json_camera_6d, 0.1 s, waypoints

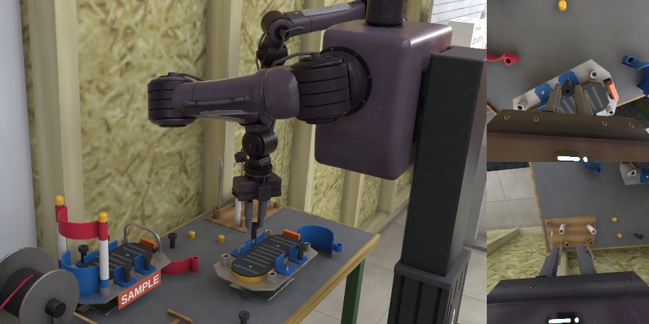R 68 -100 1695, -6 94 34, -54 26 -80, 31. L 28 150 1474, -5 94 34, 91 -9 40, 22. Base. Camera 760, 5 -94 -34
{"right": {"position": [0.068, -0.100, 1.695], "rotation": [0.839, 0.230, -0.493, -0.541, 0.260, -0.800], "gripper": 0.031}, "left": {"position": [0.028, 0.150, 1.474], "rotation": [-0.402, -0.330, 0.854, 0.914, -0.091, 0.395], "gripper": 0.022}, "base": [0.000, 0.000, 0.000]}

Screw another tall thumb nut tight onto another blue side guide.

{"right": {"position": [0.068, -0.099, 1.695], "rotation": [0.842, 0.226, -0.489, -0.537, 0.265, -0.801], "gripper": 0.031}, "left": {"position": [0.027, 0.157, 1.477], "rotation": [-0.389, -0.330, 0.860, 0.920, -0.088, 0.383], "gripper": 0.001}, "base": [0.000, 0.000, 0.000]}
